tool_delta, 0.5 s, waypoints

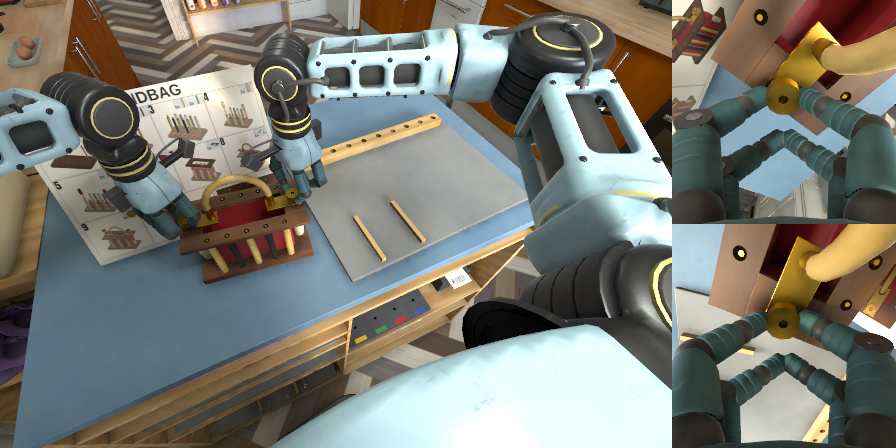R -67 414 385, -1 100 0, -68 -1 73, 18, tips 18 -17 130, 19 16 131, -19 5 126, -19 -4 126. L -272 415 297, -1 100 0, 84 0 -54, 17, tips 19 16 130, 19 -17 131, -19 -5 126, -19 5 126. Base. Head -31 54. Camera 559, 0 81 59, 100 0 0

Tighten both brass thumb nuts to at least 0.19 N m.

R501495500500500533485t500528485i500460472m500474481r500525481 L502496500499500534485t500472484i500542471m500526480r500472480 B500500500
